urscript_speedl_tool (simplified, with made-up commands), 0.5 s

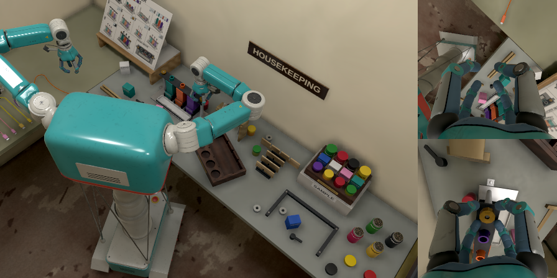R 25 1401 1176, 6 100 1, -98 6 -20, 38, tips 0 -26 123, 25 0 123, 0 26 123, -26 0 123. L -560 1275 1230, 1 100 -1, -67 1 75, 35, tips 0 24 123, 24 0 123, 0 -24 123, -24 0 123. Base. Camera 1545, 3 83 56, 100 -4 0

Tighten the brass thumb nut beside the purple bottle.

right: speedl(in_tool([0.001, -0.001, 0.001, -0.01, 0.01, -2.08]), a=5)
right: rq_move(205)
right: set_thumb([0.000, 0.020, 0.000])
right: set_index([-0.009, 0.000, 0.000])
right: set_middle([0.000, -0.018, 0.000])
right: set_ring([0.020, 0.000, 0.000])
left: speedl(in_tool([0.000, 0.000, 0.000, 0.00, 0.00, 0.00]), a=5)
left: rq_move(185)
left: set_thumb([0.000, 0.000, 0.000])
left: set_index([0.000, 0.000, 0.000])
left: set_middle([0.000, 0.000, 0.000])
left: set_ring([0.000, 0.000, 0.000])
set_base([0.000, 0.000, 0.000])
